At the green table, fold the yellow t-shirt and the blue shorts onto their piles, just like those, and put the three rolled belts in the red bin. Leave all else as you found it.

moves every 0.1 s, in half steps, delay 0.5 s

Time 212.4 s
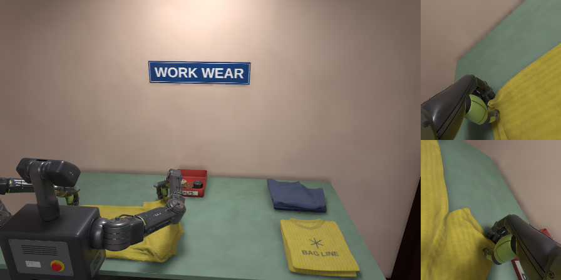C521 R433746630500600500435500576019t514527625i521562625m504561625r488561622l472565609e459701540 L312745612500600500492500400024t514476625i521436625m504439626r488438621l473434610e252672542

Rt500507500i500494500m500495500r500494500l500494500 L499506498t500492499i500505500m500506499r500505500l500506500
Rt500506500i500494499m500495500r500494500l500494500 Lt500491499i500505500m500506499r500505500l500506500
Rt500502499i500493498m500494499 Lt500497499i500506500m500506499r500505500l500506500
Rt501516495i499490497m500494498 Li500506499r500504500
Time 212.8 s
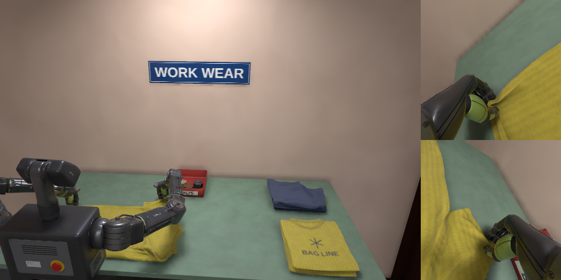C521 R432745630500600500435500576007t515534625i521556626m504555625r488555622l472557609e459701540 L312745612500600500492500400013t515471625i521441625m504445626r488444622l473441610e252672542

Rt503527489i498484494m501492496 L499506498i500507498
R502506496t504537483i498480491m501490494 Lt501489497i500505498m500503498
Rl500499500 Lt502477493i499510496m500505497
Lt504467487i498515493m501508495
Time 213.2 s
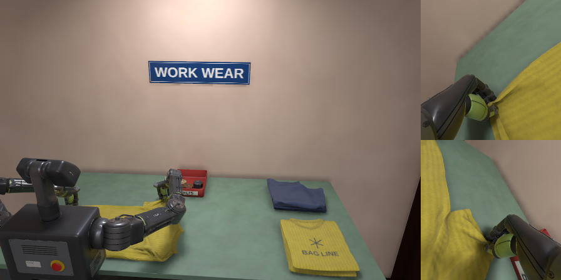C521 R432745630500600500435500576001t515536626i521552626m504551627r488548622l472550610e459701540 L312745612500600500492500400005t515468625i521445626m504450626r487450622l472448610e252672542

R503508497 L499504498t504465485i498516492m501509494
Ri499480491m503491495
L499506498
Li498517492m502511495
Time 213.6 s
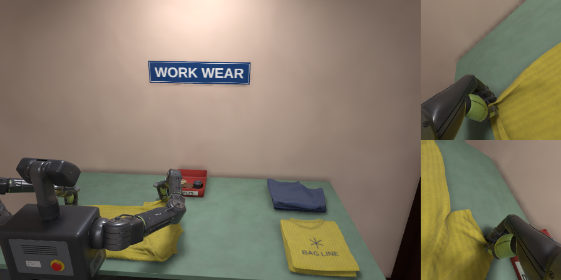C521 R432745630500600500435500576000t514536625i520551626m502549626r488547622l472549610e459701540 L312745612500600500492500400002t515467625i521449625m504451626r487453622l473451610e252672542

hold
Lt504467485
Li500518492
hold
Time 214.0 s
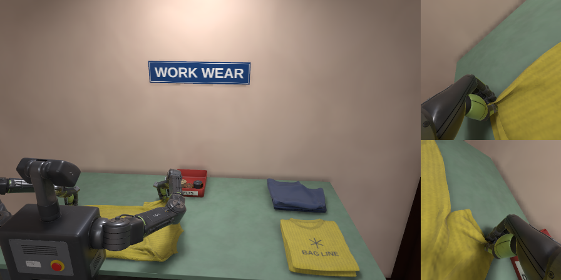C521 R432745630500600500435500576000t515537625i521551626m503550626r488547622l472549610e459701540 L312745612500600500492500400001t515465625i523449625m502450626r487453622l473451610e252672542

hold
Lt505466485m503511494
Li498518492
R502502496500500500500 L499502498
R502496496 L499494498i498519492
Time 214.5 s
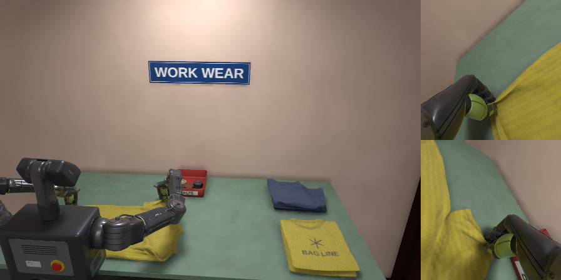C521 R432745630500600500435500576000t515537625i522551626m503550626r488547622l472549610e459701540 L312745612500600500492500400000t514465625i520448626m502451626r487453622l473451610e252672542

R501484494502502499500 L497484497503500500500
R501470494504502499500 L499474496
R499458493 L499464493504500499500t505465484i499519491
R500452490506502501500 L499456493506500501500
R500444490508502501500 L498450494507500502500
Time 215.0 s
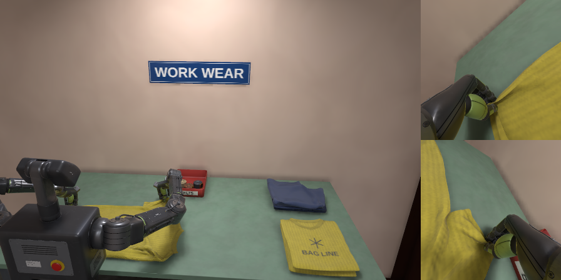C521 R432745630500600500435500576000t515537625i522551626m503550626r488547622l472549610e459701539 L312745612500600500492500400000t514465625i521448626m502451626r487453622l473451610e252672542

R501438489511504501500 L499444496510502500500
R501432486514504501500 L501438494514504499500e486482480
R499426480518506500500 L500432490518504500500e484480477
R498420478521508501500 L498428488521504501500e481486474
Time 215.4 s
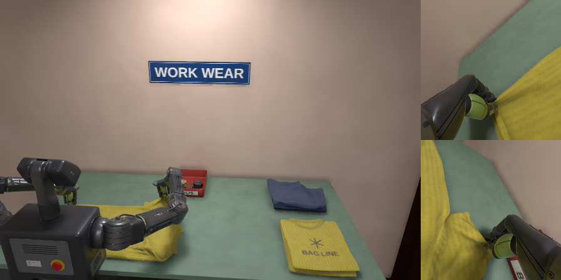C521 R433739629501600502436499577000t516537625i522551626m503550626r488547622l472549610e462699538 L312740611500600503492503400000t514465625i520449626m502451626r487453622l473451610e250670540

R499418477524508501500 L500426490524504501500e481490474
R501420476524508501500 L500428490524506501500e481494474
R500418474523508502500 L501426489526506500500e484492474
R498420473523506502500 L501428489523504499500
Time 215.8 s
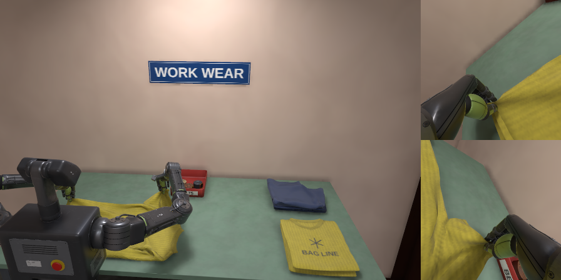C521 R433728628500600510438492578000t516537625i522551626m503550626r488547622l472549610e467697535 L312729611501600510491510401000t514465625i520449626m502451626r487453622l473451610e248667537

R498422473524506501500 L500430490523504499500
R500420472524508501500e524480472 L500428490523506499500
R500422472523508502500 L498428488524506501500
R498422473523508502500 L500426487524504501500
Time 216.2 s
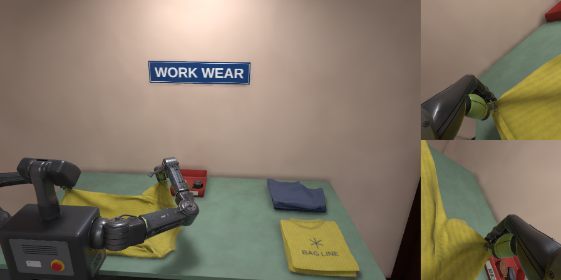C521 R433709624501596529443477579000t516537625i522551626m503550626r488547622l472549610e476693527 L312712610501596529487529405000t514465625i520448626m502451626r487453622l473451610e243664529

R498422473524508501500 L500428487523504499500
R498420473524506501500 L500426490523504499500
R500420474523506502500 L500426490523504499500e493492482
R499420477521506503500 L500426490521504501500e494488484
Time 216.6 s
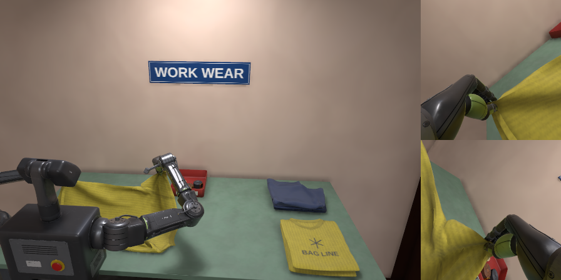C521 R432691619503589545448463577000t516537625i522552626m503550626r488547622l472549610e481690521 L312696609503589545484545412000t514464625i520448626m502451626r487453622l473451610e240664524

R498422476518504503500 L498426488518502500500e497488487
R498420476518502503500 L498426488518502500500e500488490
R501422476518502503500 L500426490518502500500
R501418476518502503500 L500424490518502500500
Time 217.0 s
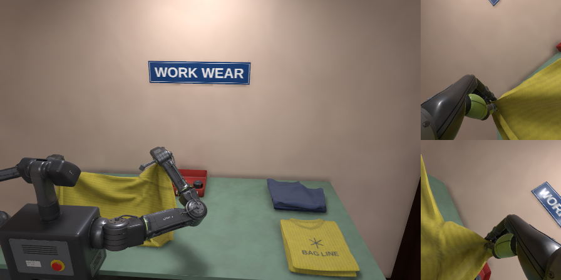C521 R432674614505580560452449572000t515537625i522552626m503550626r488547622l472549610e483687518 L312680607504580559481559422000t514464625i520448626m502450626r487453622l473451610e238663521

R498422476517502502500 L501424489517502502500
R498420476518502503500 L501424489518500503500
R498420476518502503500 L500424487520500502500
R501420476518502503500 L498424488518502500500e502484493
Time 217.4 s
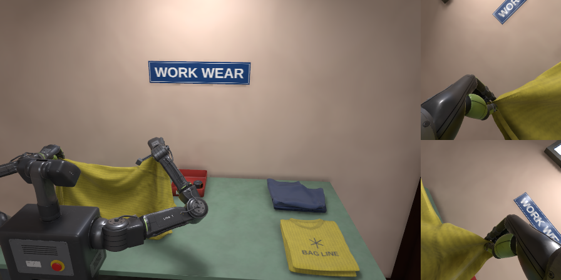C521 R432657610505571571456438565000t515537625i522552626m503550626r488547622l472549610e483683518 L312664606505571570479569431000t514464625i520448626m502450626r487453622l473451610e237660518

R499422477518502503500 L498424488518502500500e505480493
R498420476518502503500 L500424487518502500500
R498420476518504503500e494470505 L501424489518502500500
R498420476518504503500e492470506 L500424490517502502500
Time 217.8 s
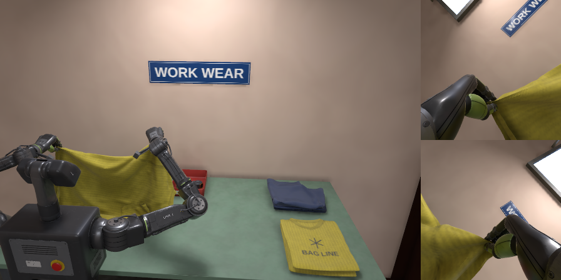C521 R432640606504561579458429557000t515538625i522552626m503550626r488547622l472549610e483679519 L312648604504561579478578441000t514464625i520448626m502450627r487453622l473451610e238658518

R498422476518502503500 L498424488517502502500
R498420476519502505500 L500422487518502500500
R501420476519502505500 L500424487518500500500
R500422474518502503500 L500424487520500502500e509478498
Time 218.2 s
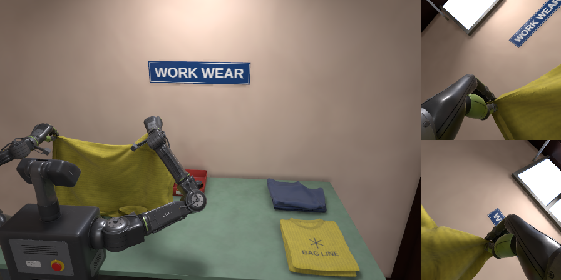C521 R432623601505550586460422548000t515538625i522552626m503550626r488547622l472549610e481673521 L312631603506550586477585452000t514464625i520448626m501450627r487453622l473451610e239654517

R498422476518502503500 L500422487520502502500
R498420476518502503500 L500422487518502500500
R498422476518502503500 L498424488518502500500
R498426478518504503500 L498428488517502502500
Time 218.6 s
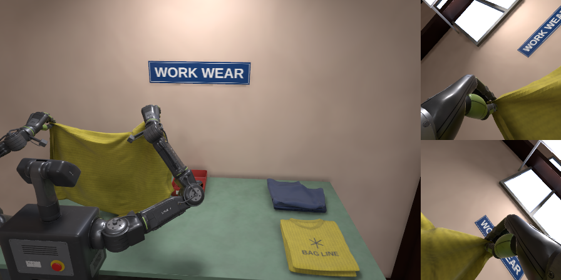C521 R431606597505539592464415538000t515538625i522552626m503550626r488547622l472549610e478667524 L312615601506539592476590463000t514464625i520448626m501450627r487453622l473451610e240651517

R499432480518504503500 L498432488516500500500
R499440480515502503500 L500440490516500500500e511480501
R500448482513502503500 L501446489514502501500
R499452483511502501500 L500452490511502501500
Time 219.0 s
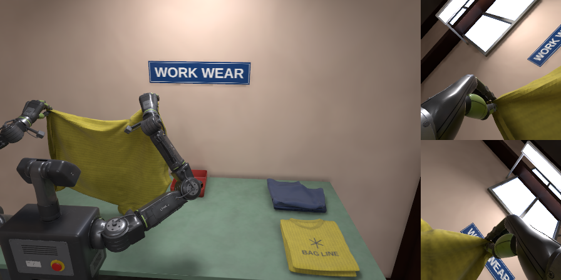C521 R431589593506527596466410527000t515538625i522552626m503550626r488547622l472549610e474660526 L312598600507527596474594476000t514464625i520447626m501450627r487453622l473451610e243646517

R500460487510500502500 L501460492510500500500
R498468488508500501500 L499468493507500499500i499521491
R500474490506500501500 L501474494506500501500
R499482493 L501482494
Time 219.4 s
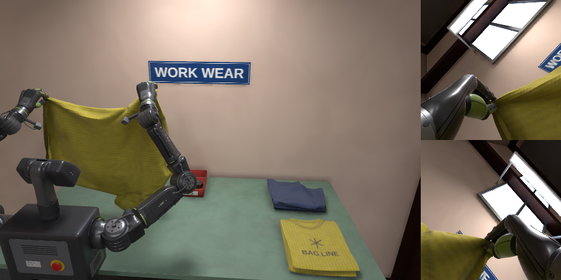C521 R431575590507516599468407517000t515538625i522552626m503550626r488547622l472549610e470655528 L311584598507516598474596487000t514464625i520447626m501450627r487453622l473451610e245642518

R501492494503500500500
hold
hold
hold
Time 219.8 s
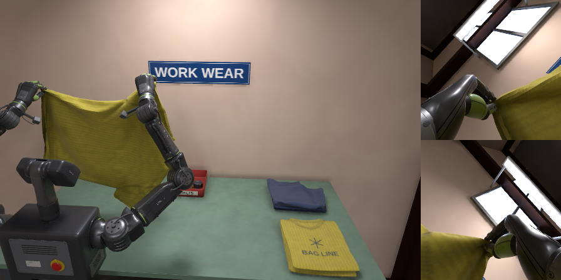C521 R431567588508510599469406512000t515538625i522552626m503550626r488547622l472549610e468651528 L311577597508510599473596492000t515463625i521447626m501450627r487453622l473451610e247640519

hold
hold
hold
R501496494
